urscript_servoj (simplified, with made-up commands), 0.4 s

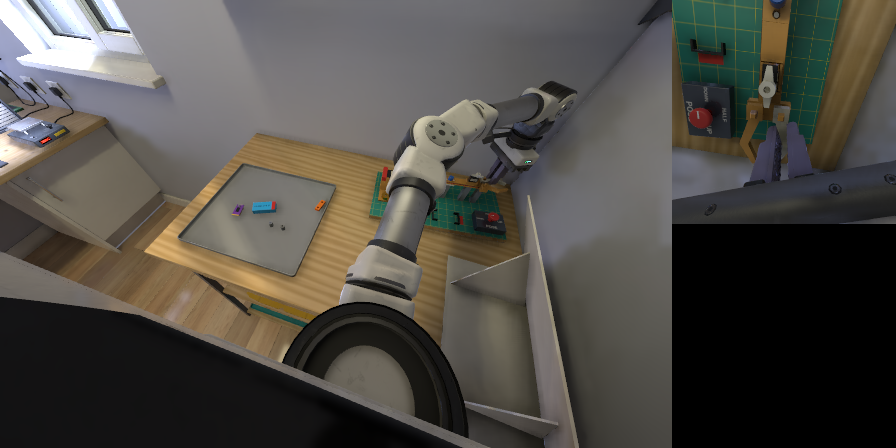R joints -2 102 102 51 73 88 -161, 866 -264 108, 0 0 -100, 91 41 0, 9. Torso joints 639. Base. Head 18 54. Camera 239 23 571, 56 18 -81, 31 -95 0
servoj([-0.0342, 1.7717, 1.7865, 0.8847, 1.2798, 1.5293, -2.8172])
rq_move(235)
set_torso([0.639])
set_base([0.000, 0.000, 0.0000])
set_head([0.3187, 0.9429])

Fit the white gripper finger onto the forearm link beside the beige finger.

servoj([-0.0402, 1.7715, 1.7860, 0.8937, 1.2802, 1.5253, -2.8196])
rq_move(196)
